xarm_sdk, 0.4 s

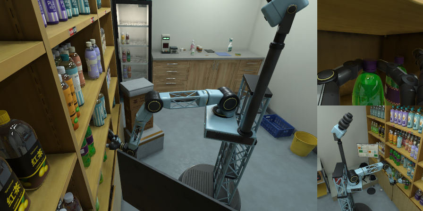R 951 228 873, 98 1 20, 1 -100 0, 23, tips 0 -25 175, 30 95 176, 0 22 177, -30 98 175. Base. Camera 274 1145 1832, 19 -83 -52, -97 -24 3
arm.set_servo_cartesian([951.0, 228.4, 872.6, 0.5, -78.4, -179.9])
arm.set_gripper_position(128)
arm.move_thumb(0.0, -24.7, 175.0)
arm.move_index(30.3, 95.4, 175.8)
arm.move_middle(0.0, 21.5, 177.2)
arm.move_ring(-30.3, 98.4, 175.1)
base.move(0.0, 0.0, 0.0)

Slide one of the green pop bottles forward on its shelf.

arm.set_servo_cartesian([973.4, 236.8, 874.7, 0.1, -78.0, -179.5])
arm.set_gripper_position(45)
arm.move_thumb(0.0, -1.0, 165.2)
arm.move_index(30.3, 94.5, 176.2)
arm.move_middle(0.0, -15.0, 159.1)
arm.move_ring(-30.3, 96.0, 175.7)
